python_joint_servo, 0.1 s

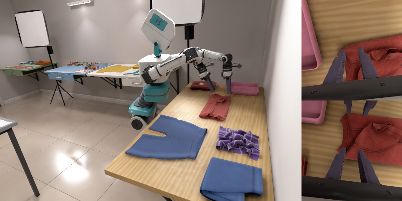R joints 116 -1 -111 94 -93 76 108, 495 32 838, 46 -12 -88, -25 -97 0, 31. L joints 105 -3 -113 44 -66 78 30, 614 2 838, 14 -3 -99, -24 -97 0, 32. Torso joints 212. Base. Camera 415 -1455 1369, -27 89 -38, 96 26 -8
right.servo_j([2.019, -0.014, -1.937, 1.633, -1.620, 1.325, 1.885])
right.gripper.move(0.031)
left.servo_j([1.838, -0.058, -1.968, 0.776, -1.160, 1.367, 0.523])
left.gripper.move(0.032)
torso.move(0.212)
base.move(0.000, 0.000, 0.000)

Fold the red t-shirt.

right.servo_j([2.011, -0.018, -1.941, 1.624, -1.625, 1.320, 1.883])
left.servo_j([1.832, -0.054, -1.970, 0.780, -1.163, 1.359, 0.522])
